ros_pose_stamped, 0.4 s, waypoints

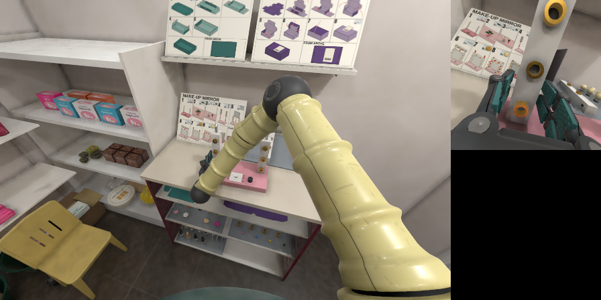R 802 85 89, 98 -19 0, -19 -98 0, 53. Base. Camera 136 5 677, 78 4 -63, 5 -100 0
pose: {position: {x: 0.8019, y: 0.0853, z: 0.0886}, orientation: {x: 0.705, y: -0.068, z: 0.702, w: 0.069}}
gripper: {position: 0.0525}
base: {forward: 0.0000, left: 0.0000, turn_left: 0.000}

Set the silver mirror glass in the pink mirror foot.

pose: {position: {x: 0.7540, y: 0.0705, z: 0.1081}, orientation: {x: 0.726, y: -0.065, z: 0.683, w: 0.059}}
base: {forward: -0.0001, left: 0.0000, turn_left: 0.000}
